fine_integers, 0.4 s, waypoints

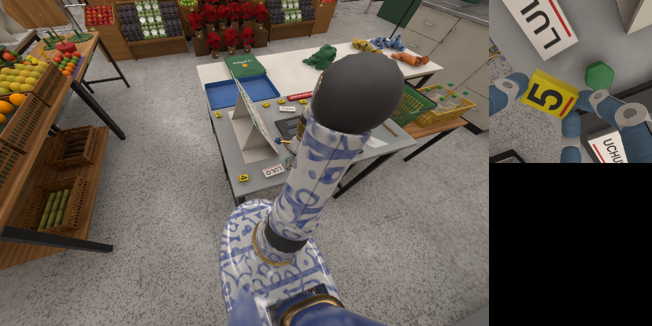R 330 -205 69, 0 -1 -100, 55 -83 1, 35, tips 0 -49 147, 11 7 149, -12 7 148. Base. Camera 7 130 670, 52 -17 -84, -30 -95 0
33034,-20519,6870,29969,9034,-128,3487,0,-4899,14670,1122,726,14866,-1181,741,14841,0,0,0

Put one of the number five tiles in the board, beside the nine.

33990,-26978,7116,31141,-2184,-267,2039,0,-4313,14629,890,369,14729,-939,373,14698,0,7,0
